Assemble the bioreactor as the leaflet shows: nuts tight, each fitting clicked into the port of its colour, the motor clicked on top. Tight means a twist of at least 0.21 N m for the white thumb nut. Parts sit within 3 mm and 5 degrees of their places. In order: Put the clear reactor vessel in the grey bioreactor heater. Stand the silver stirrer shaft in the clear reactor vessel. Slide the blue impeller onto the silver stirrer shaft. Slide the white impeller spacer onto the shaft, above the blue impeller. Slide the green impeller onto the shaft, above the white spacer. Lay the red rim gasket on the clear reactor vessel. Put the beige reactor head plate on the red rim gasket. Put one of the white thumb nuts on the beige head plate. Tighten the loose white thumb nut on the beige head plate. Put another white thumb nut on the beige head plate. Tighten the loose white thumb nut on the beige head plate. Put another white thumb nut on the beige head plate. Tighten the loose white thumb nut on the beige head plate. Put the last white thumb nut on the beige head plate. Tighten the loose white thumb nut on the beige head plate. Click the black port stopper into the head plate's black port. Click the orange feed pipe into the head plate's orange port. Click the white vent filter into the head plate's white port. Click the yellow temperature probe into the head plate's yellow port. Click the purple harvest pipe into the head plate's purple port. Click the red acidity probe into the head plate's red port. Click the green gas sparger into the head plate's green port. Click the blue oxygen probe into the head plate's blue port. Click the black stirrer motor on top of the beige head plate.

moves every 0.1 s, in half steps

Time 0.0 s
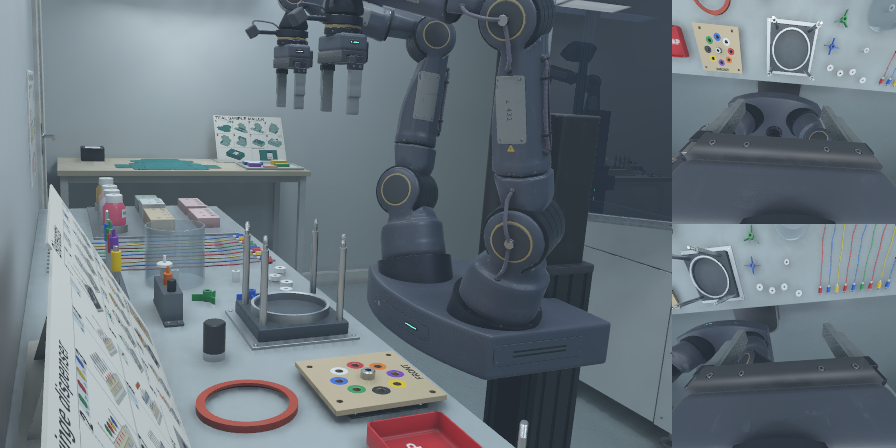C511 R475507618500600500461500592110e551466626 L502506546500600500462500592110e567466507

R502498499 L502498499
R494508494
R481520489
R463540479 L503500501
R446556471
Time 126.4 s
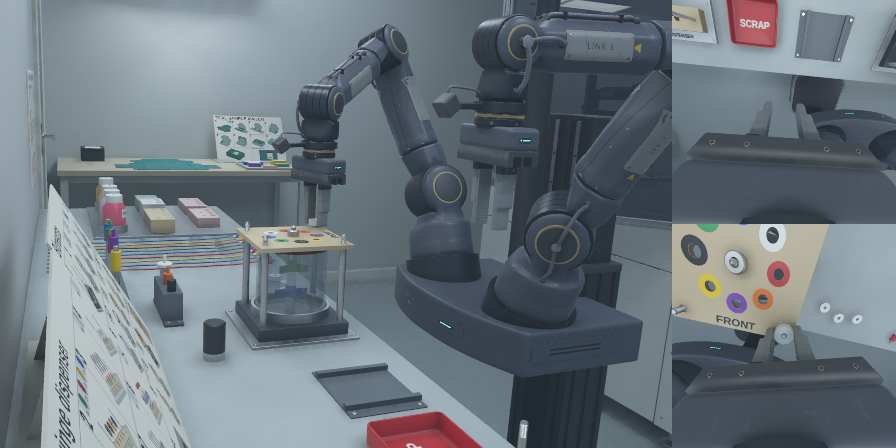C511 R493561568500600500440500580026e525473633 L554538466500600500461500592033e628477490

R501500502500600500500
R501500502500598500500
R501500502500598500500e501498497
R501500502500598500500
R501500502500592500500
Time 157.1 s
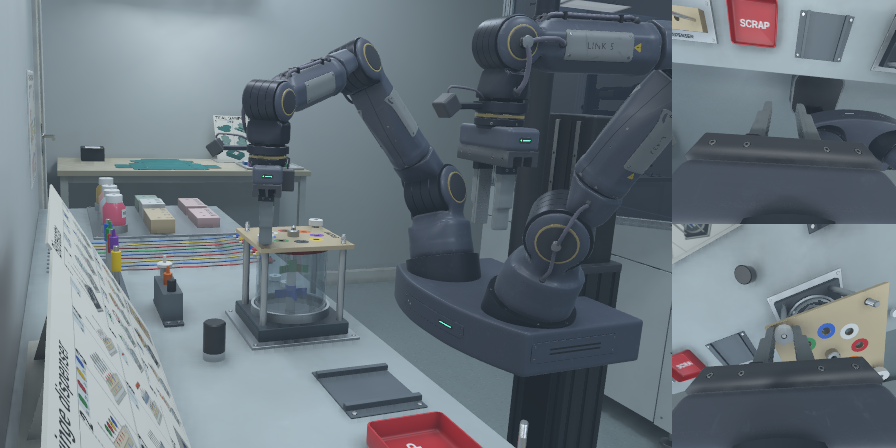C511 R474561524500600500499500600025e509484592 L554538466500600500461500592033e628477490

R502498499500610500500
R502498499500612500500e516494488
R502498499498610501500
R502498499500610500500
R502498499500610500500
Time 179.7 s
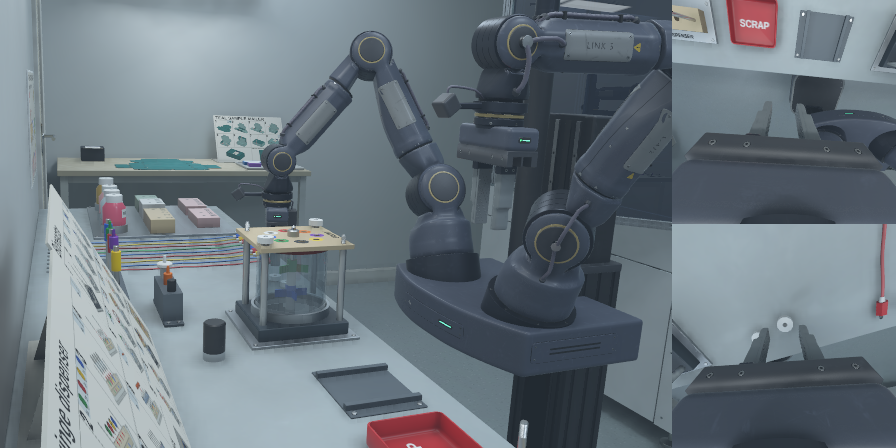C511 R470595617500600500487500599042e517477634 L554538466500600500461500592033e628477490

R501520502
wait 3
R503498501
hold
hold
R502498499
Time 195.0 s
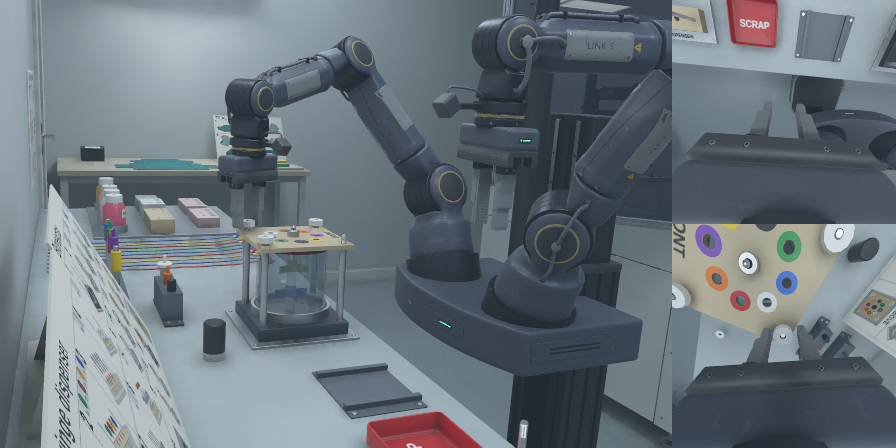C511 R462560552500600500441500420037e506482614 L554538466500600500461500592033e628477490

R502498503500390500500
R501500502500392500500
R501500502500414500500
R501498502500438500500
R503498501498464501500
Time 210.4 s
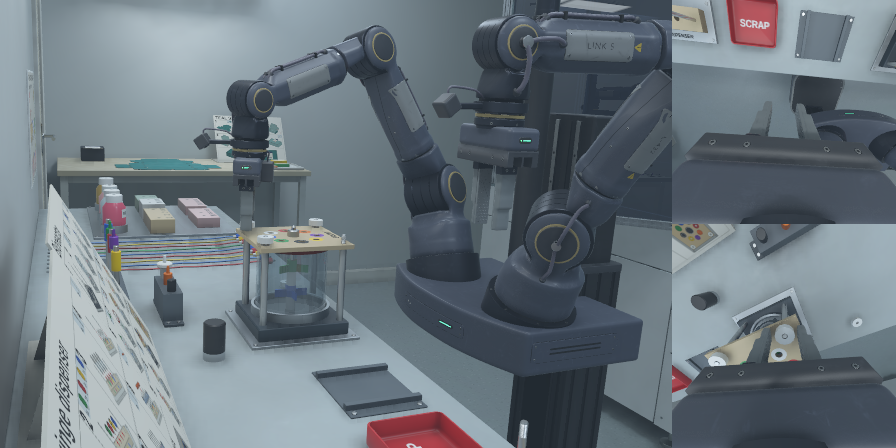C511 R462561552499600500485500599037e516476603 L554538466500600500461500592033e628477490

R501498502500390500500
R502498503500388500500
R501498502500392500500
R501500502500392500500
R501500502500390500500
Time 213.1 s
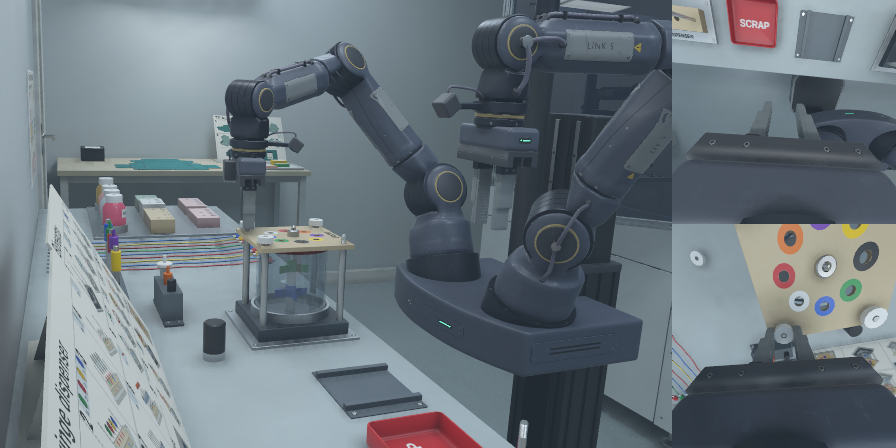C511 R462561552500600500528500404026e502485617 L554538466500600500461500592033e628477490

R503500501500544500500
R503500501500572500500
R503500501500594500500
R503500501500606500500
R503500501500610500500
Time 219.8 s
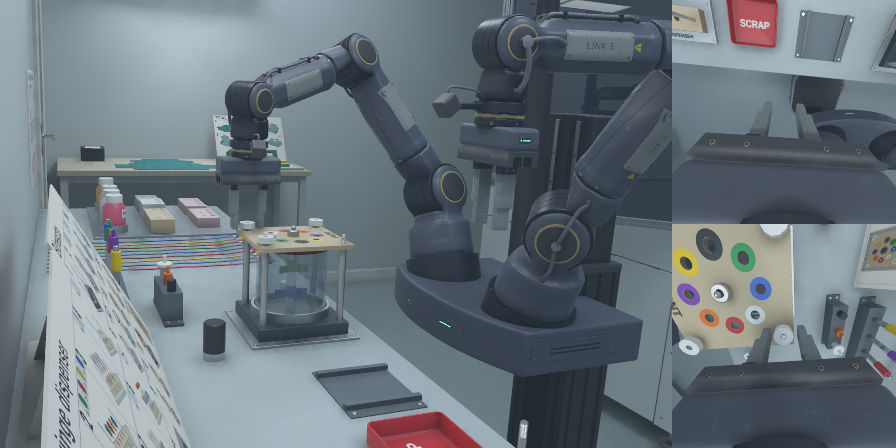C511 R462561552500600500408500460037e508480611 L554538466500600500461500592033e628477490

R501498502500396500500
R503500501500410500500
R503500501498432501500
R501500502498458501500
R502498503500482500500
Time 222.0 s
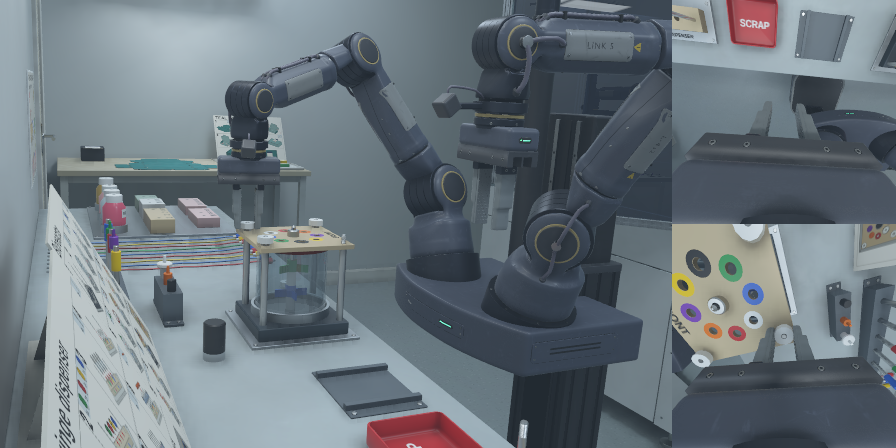C511 R462561552500600500401501488025e509480610 L554538466500600500461500592033e628477490

R500500500498600501500
R500500500499600503500
R500500500501598502500
R500500500501598502500
R500500500501596502500
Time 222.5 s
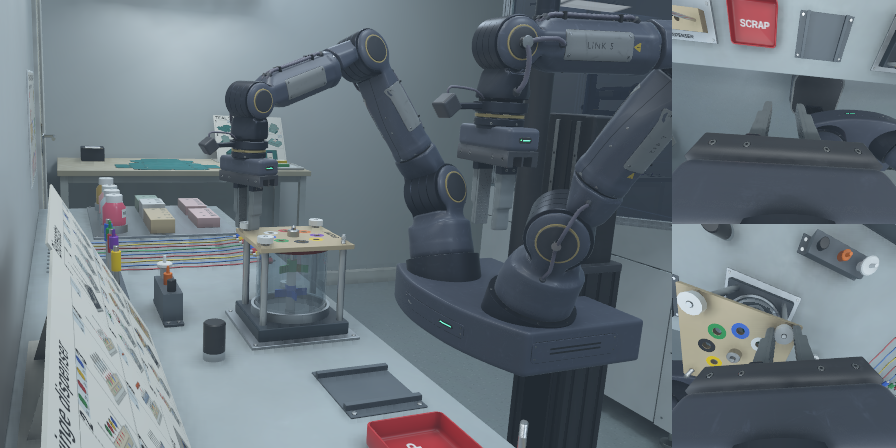C511 R462561552500600500424500565025e513478606 L554538466500600500461500592033e628477490

R500500500501596502500
R500500500501598502500
R500500500501600502500
R500500500500598500500
R500500500500598500500
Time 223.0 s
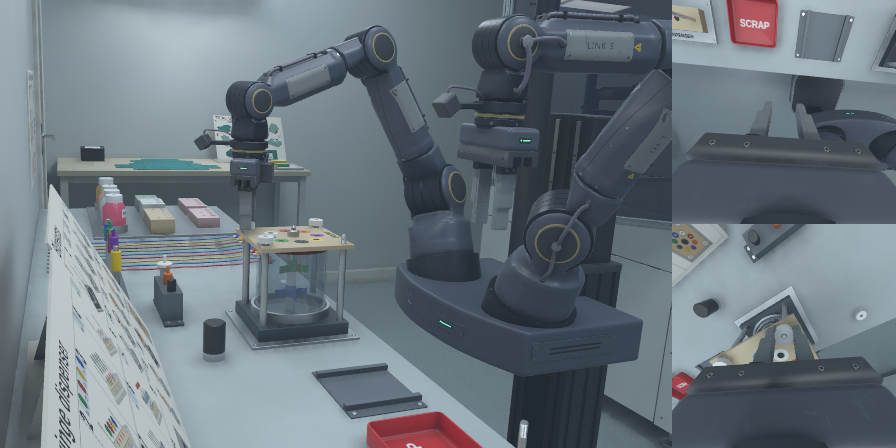C511 R462561552500600500514500599025e517476602 L554538466500600500461500592033e628477490

R500500500501588502500
R500500500500568500500
R500500500500542500500
hold
R500500500500504500500
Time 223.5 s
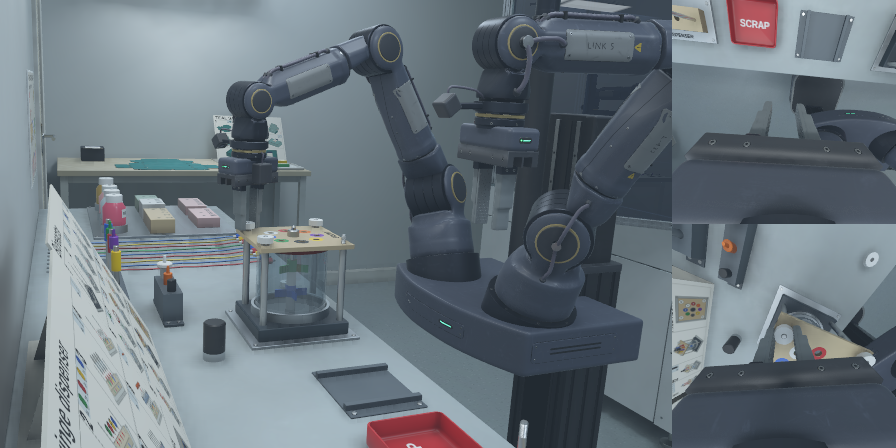C511 R462561552500600500562500579025e519475599 L554538466500600500461500592033e628477490

hold
hold
R500500500500506500500
R500500500500516500500
R500500500500522500500
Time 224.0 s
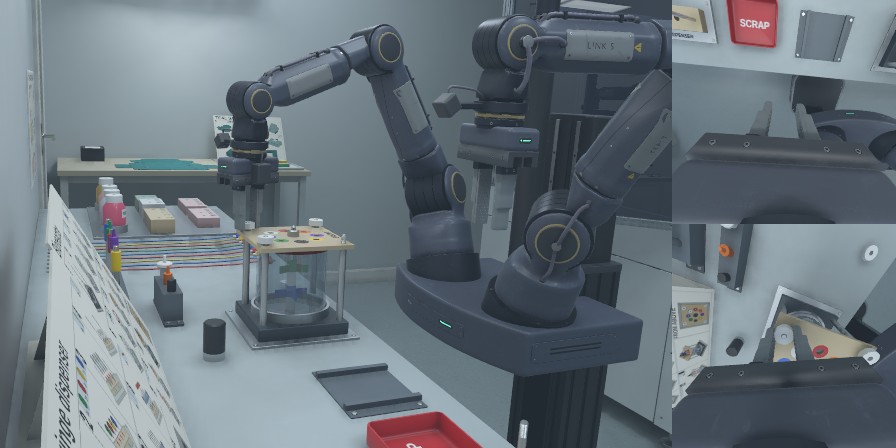C511 R462561552500600500568500574025e519475598 L554538466500600500461500592033e628477490

R500500500500522500500
R500500500500522500500
R500500500500524500500
R500500500500524500500
R500500500500524500500
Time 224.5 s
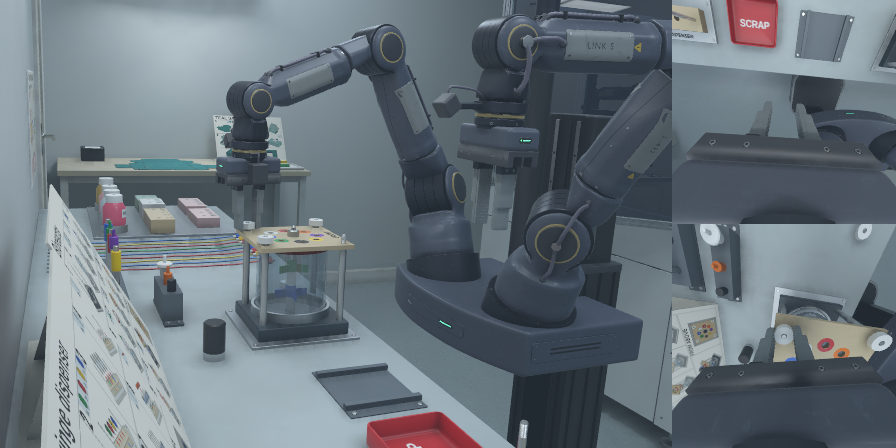C511 R462561552500600500582500558025e520475597 L554538466500600500461500592033e628477490

R500500500500524500500
R500500500500524500500
R500500500500520500500
R500500500500516500500
R500500500500512500500
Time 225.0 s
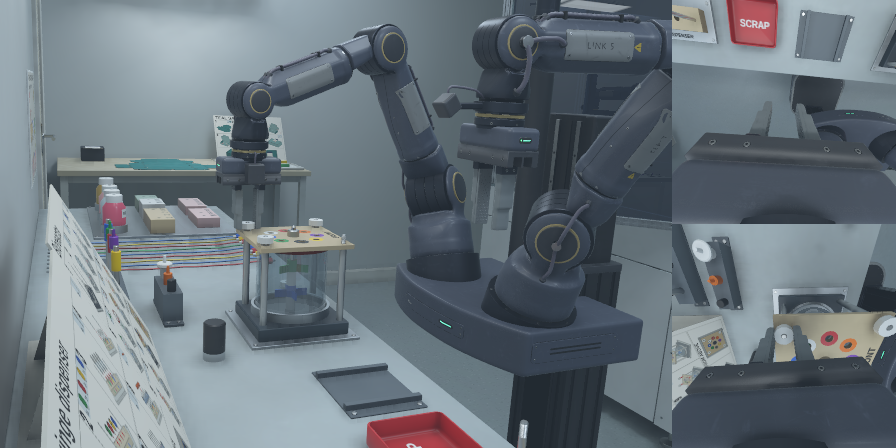C511 R462561552500600500590500544025e521475596 L554538466500600500461500592033e628477490

R500500500498510501500
R500500500498510501500
R500500500500510500500
R501498502500498500500
hold
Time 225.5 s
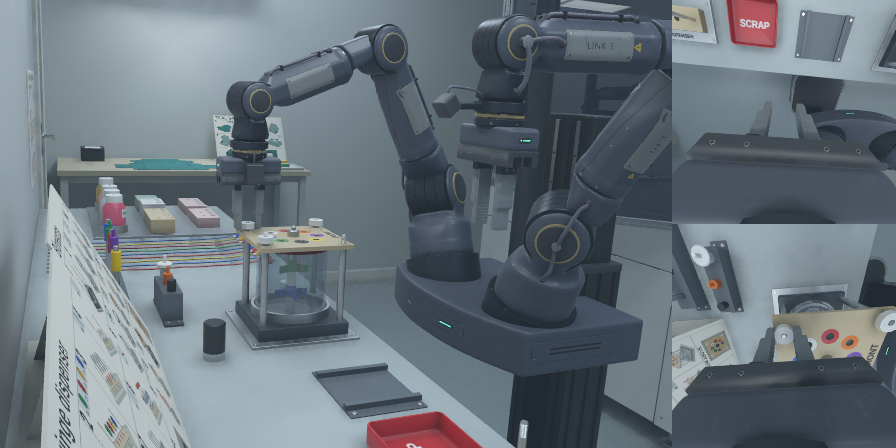C511 R462561552500600500591500541025e521475595 L554538466500600500461500592033e628477490

hold
hold
hold
R501498502500498500514
R501498502500498500513
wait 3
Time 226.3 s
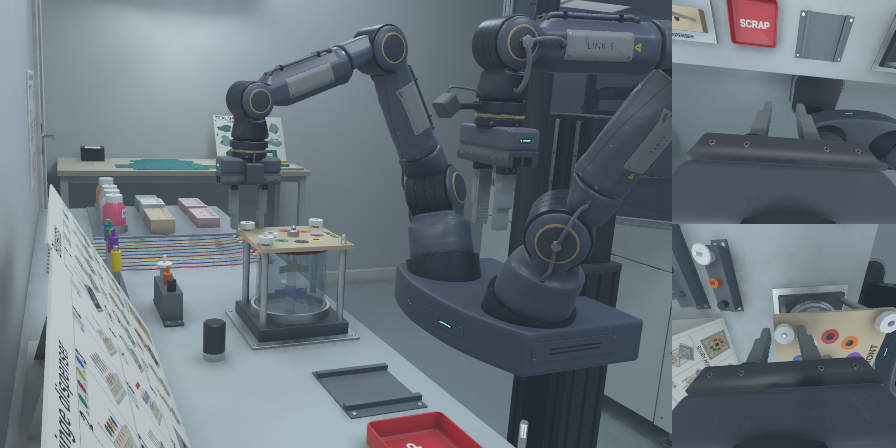C511 R462561552500600501591500541038e521475595 L554538466500600500461500592033e628477490

R502500503
hold
hold
R501496502500500500504
R501478502
R503460505498498501500
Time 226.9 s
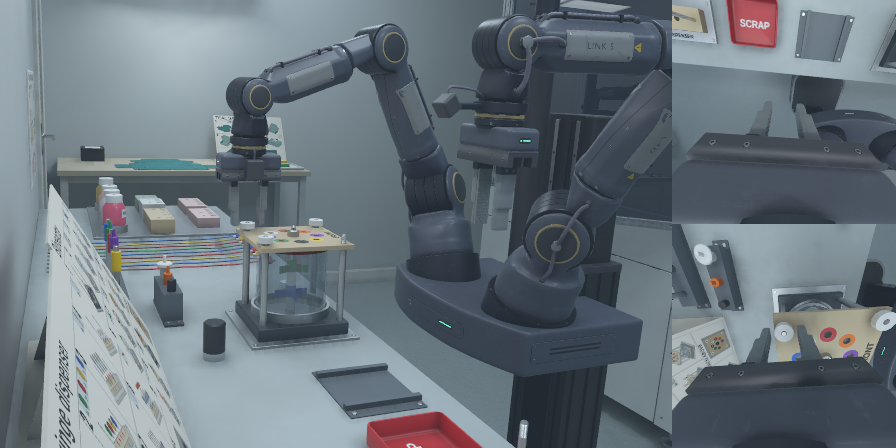C511 R462558552500600501591500542038e521475596 L554538466500600500461500592033e628477490

R507452522498490501500
R514456544500476500500
R522476571500458500500
R527498594500444500500
R529526600500436500500
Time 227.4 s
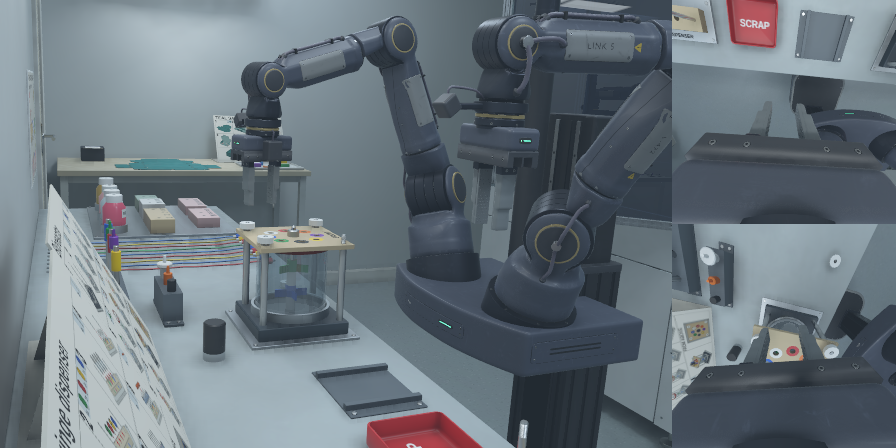C511 R467553569500600500571500571042e527470610 L554538466500600500461500592033e628477490

R526548593500432500500
R525564584502434499500
R525572579502436499500
R523576573500436500500
R522582571500436500500
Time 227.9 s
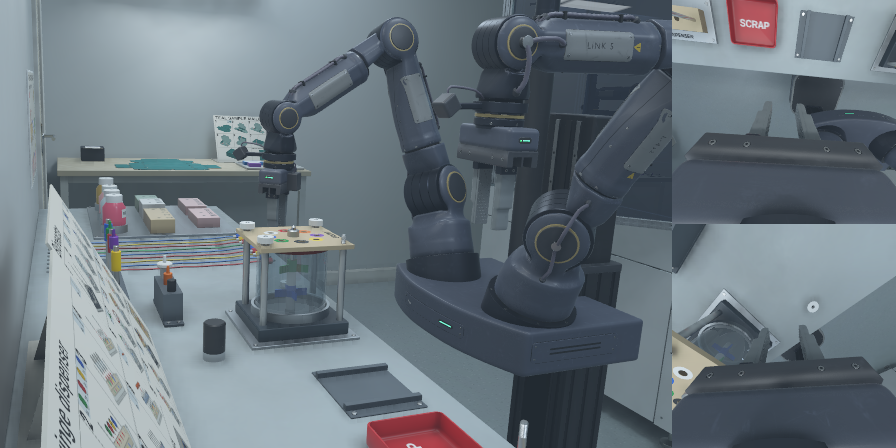C511 R473572590500600500517500599042e529469624 L554538466500600500461500592033e628477490

R520584568500440500500
R520584565500442500500
R518582557500448500500
R515576545500460500500
R510562527500476500500
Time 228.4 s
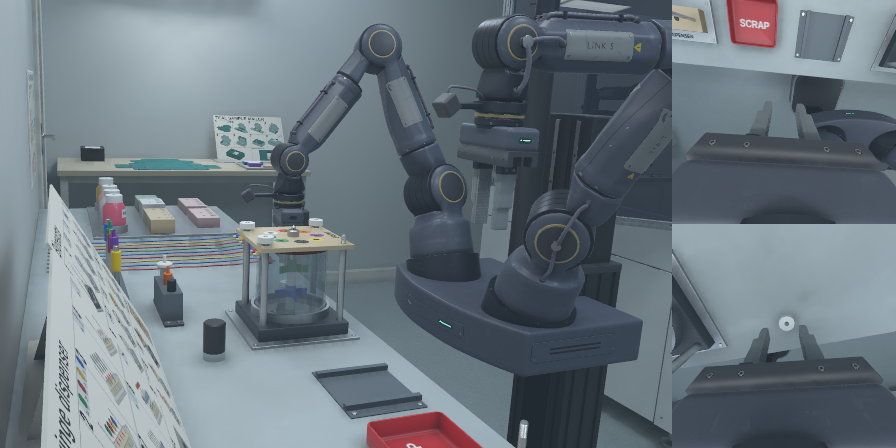C511 R477594605501600500472500596042e522473626 L554538466500600500461500592033e628477490

R505540511501490502500
R501518502
hold
R501498502
hold
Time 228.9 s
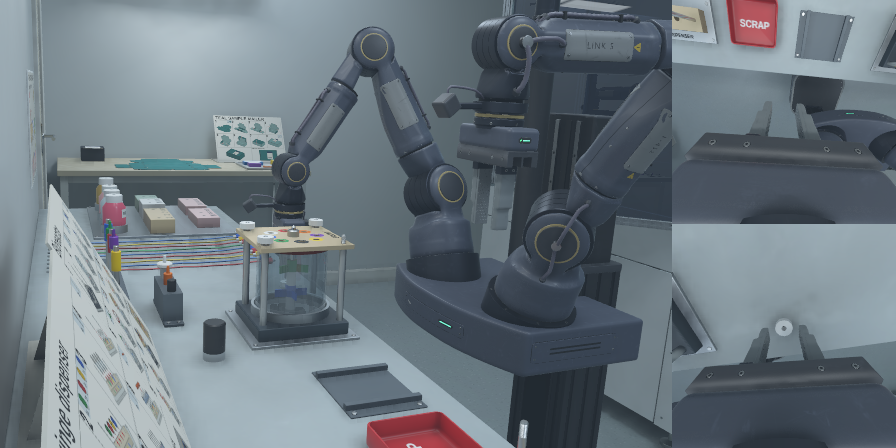C511 R478598606500600500469500595042e518475624 L554538466500600500461500592033e628477490

R501500502
R501512502
R503524501
R504528502
R502524503
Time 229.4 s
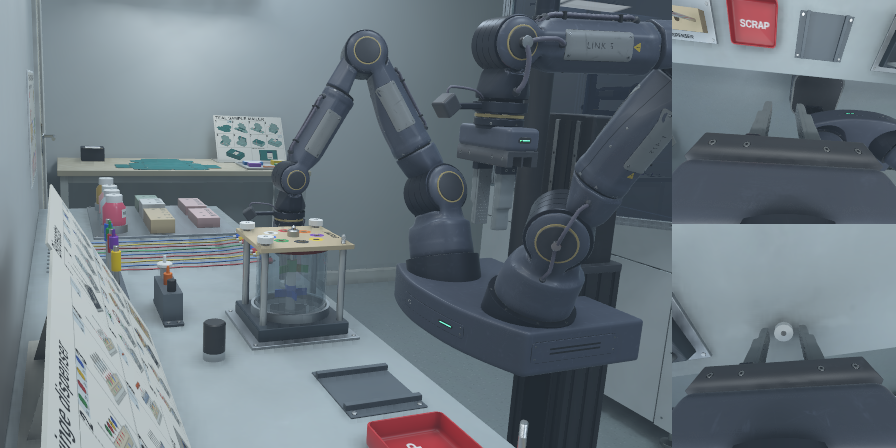C511 R478602606500600500469500595042e514476622 L554538466500600500461500592033e628477490

R503514501
hold
hold
R501498502
R501498502500500500460
R501498502499500498460
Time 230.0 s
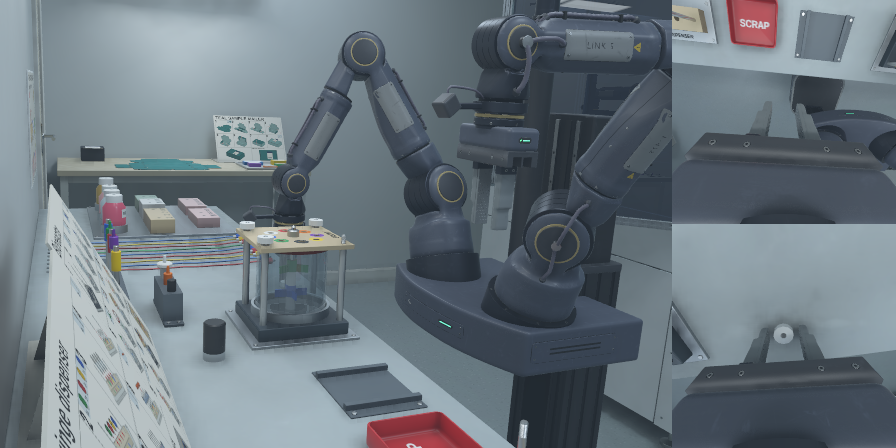C511 R478604606500600500469500595042e513477622 L554538466500600500461500592033e628477490

R501498502500500500460
R501500502
R503500501498500501463
hold
R503500501500500500500
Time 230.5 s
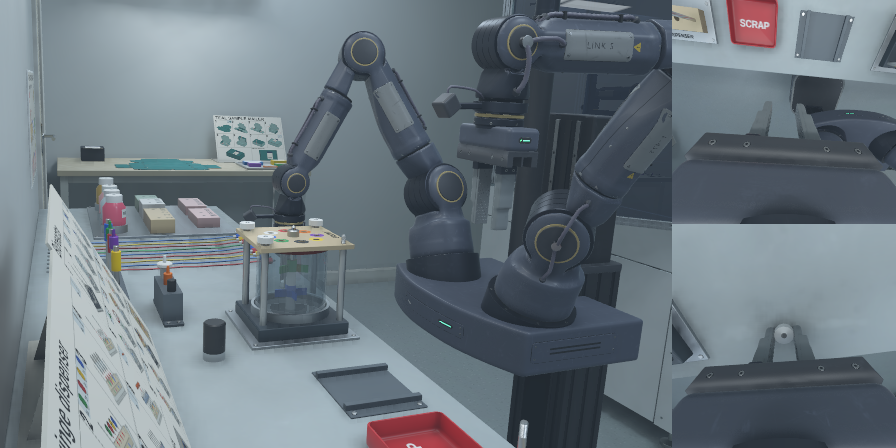C511 R478604606500600500469500595026e513477622 L554538466500600500461500592033e628477490

hold
hold
R501480502500496500500
R500456500500486500500
R502432499500464500500
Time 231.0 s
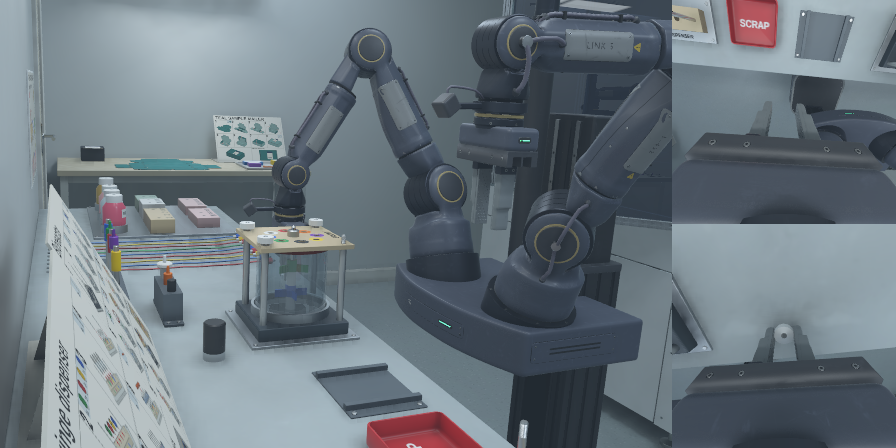C511 R478598606500600500462500593026e516475624 L554538466500600500461500592033e628477490

R503414498500442500500
R504410495500430500500
R505414490500428500500
R507418486500426500500
R508426483500430500500
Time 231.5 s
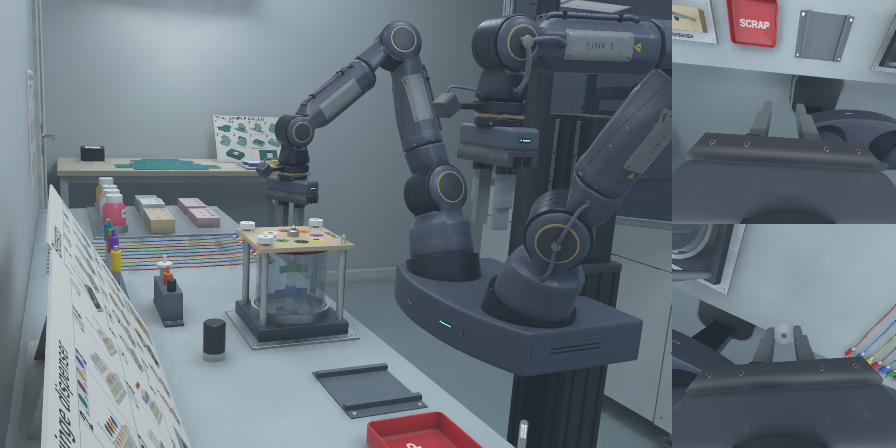C511 R479575603500600500413500550026e533470634 L554538466500600500461500592033e628477490

R511428476500428500500
R512434474500428500500
R516440469500428500500
R516444466500428500500
R517450460502428499500
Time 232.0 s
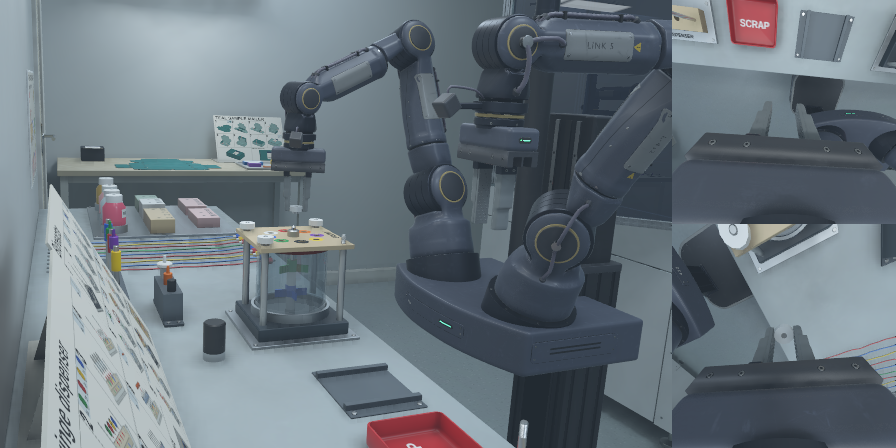C511 R482558595499600500401499485026e540469638 L554538466500600500461500592033e628477490

R520456457500428500500
R523464450499428498500
R525468446499426498500
R526474441500426500500
R528480437500428500500
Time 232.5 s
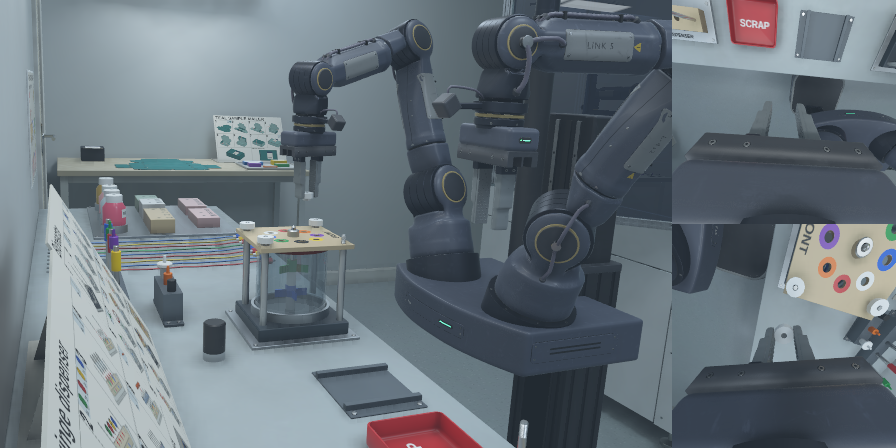C511 R489550580500600500433500426026e539469636 L554538466500600500461500592033e628477490

R531488433500430500500
R533492426498428501500
R532498425498430501500
R533500422499428498500
R534502423499430498500
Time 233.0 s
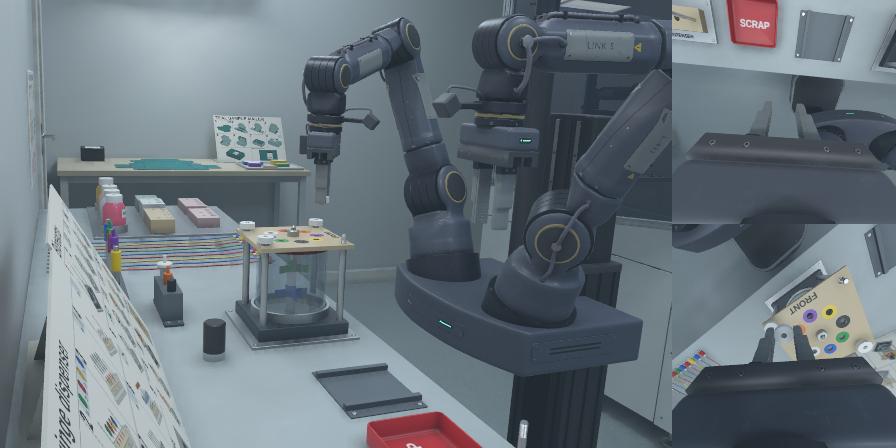C511 R497549559501600500494500400026e532469628 L554538466500600500461500592033e628477490

R534502423498428501500
R534506423498430501500
R534508423500430500500
R531512433500436500500
R525518443497446499500
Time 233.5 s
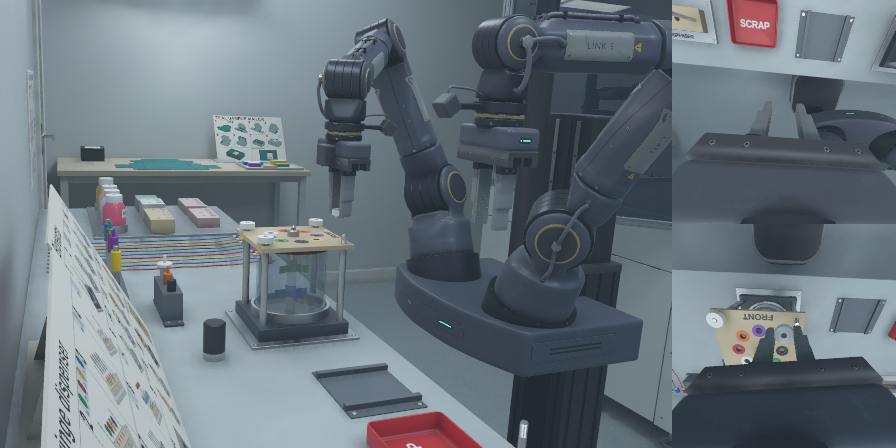C511 R505551539500600501555501416026e522472614 L554538466500600500461500592033e628477490

R518522465497466499500
R509522485498484501500
R503514498
hold
hold
R502498503
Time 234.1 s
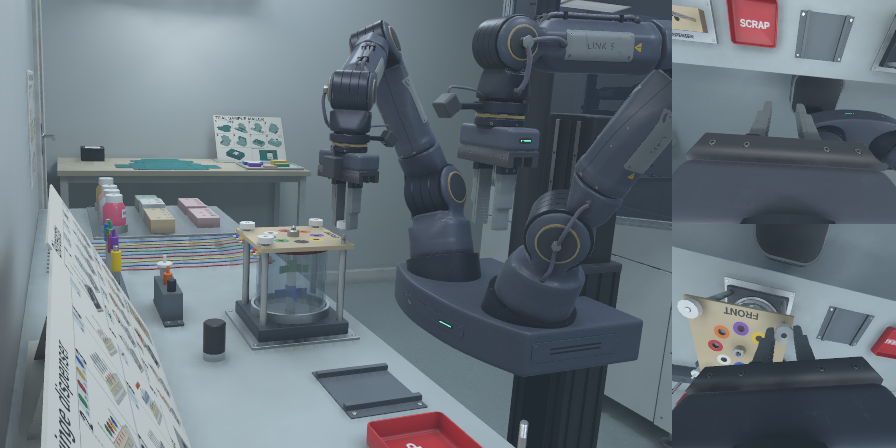C511 R507555535500600500564500423026e520473609 L554538466500600500461500592033e628477490

hold
R502502503
R499506503
R499508503
R501510502e504498495
R502510503
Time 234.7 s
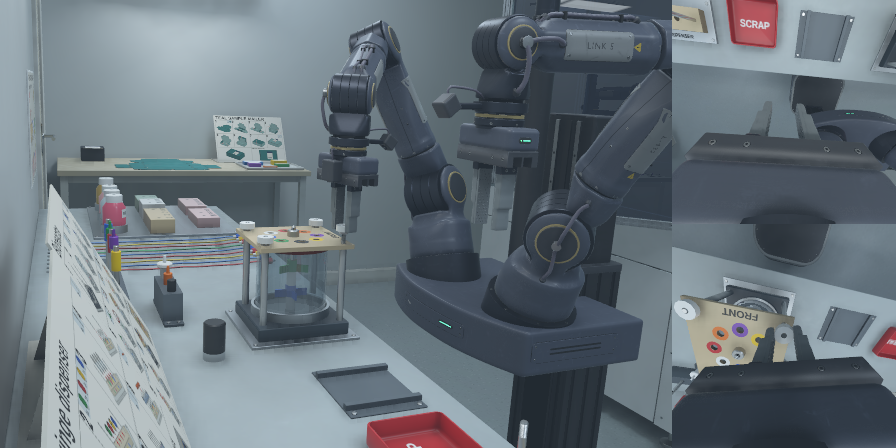C511 R507557535500600500564500423026e520473609 L554538466500600500461500592033e628477490

R502508503
R501508502
R501508502
R501508502
R501506502
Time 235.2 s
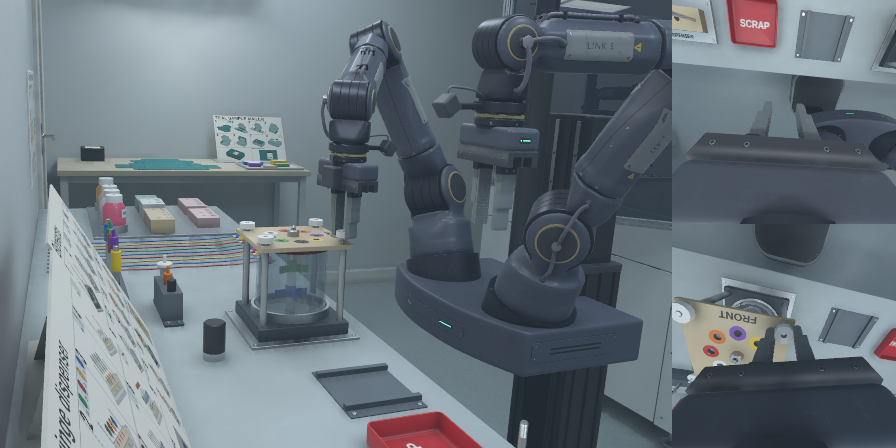C511 R507560535500600500564500423026e519474608 L554538466500600500461500592033e628477490

hold
hold
R501502502500530500500
R501502502500562500500
R501502502500584500500
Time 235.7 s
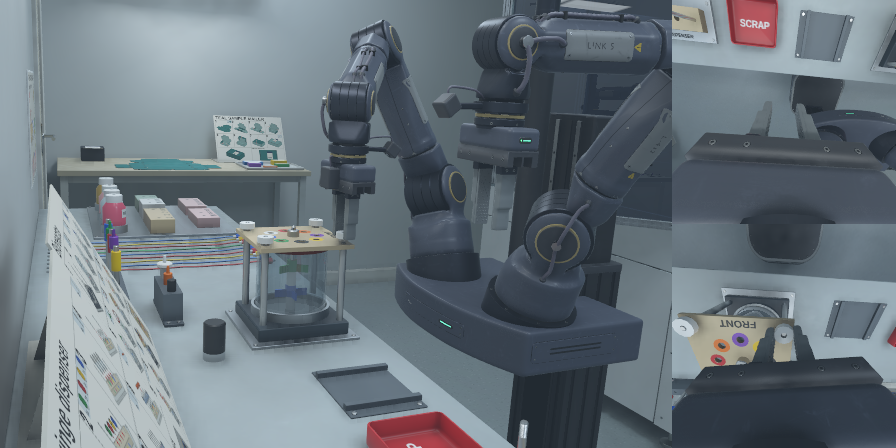C511 R507560535500600500552500414026e520473607 L554538466500600500461500592033e628477490

R503502501500602500500
R503502501500610500500
R503502501500614500500
R503502501500614500500
R503502501499610498500
